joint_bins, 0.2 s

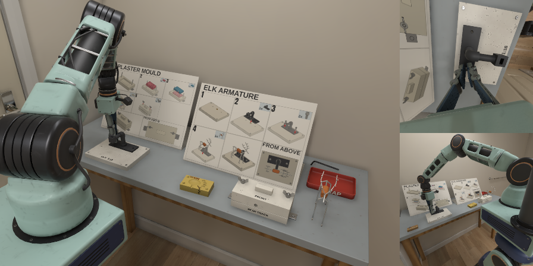R joints -22 62 25 71 -28 53 -65, 523 363 48, -1 0 -100, -89 -45 1, 8. Torso joints 419. Camera -206 -438 636, 77 43 -48, 50 -87 2

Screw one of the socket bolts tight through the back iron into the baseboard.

119 125 111 127 148 125 201 0 128
